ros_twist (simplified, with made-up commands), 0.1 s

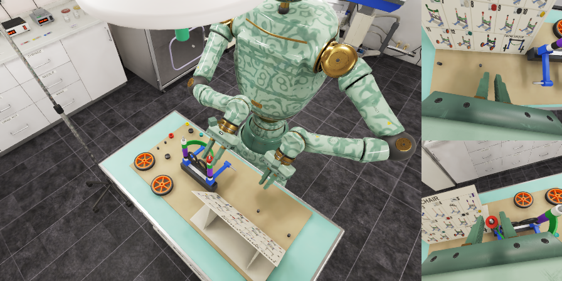R 531 67 223, 73 0 -68, 0 -100 0, 34. L 429 251 129, 52 -9 -85, -17 -99 0, 14. Base. Camera 878 424 958, -44 -44 -78, -69 73 -2

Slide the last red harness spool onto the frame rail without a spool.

right_twist: {linear: {x: -0.049, y: -0.001, z: 0.021}, angular: {x: 0.00, y: 0.00, z: 0.00}}
right_gripper: {position: 0.034}
left_twist: {linear: {x: 0.000, y: 0.000, z: 0.000}, angular: {x: 0.00, y: 0.00, z: 0.00}}
left_gripper: {position: 0.014}
cmd_vel: {linear: {x: 0.000, y: 0.000}, angular: {z: 0.00}}
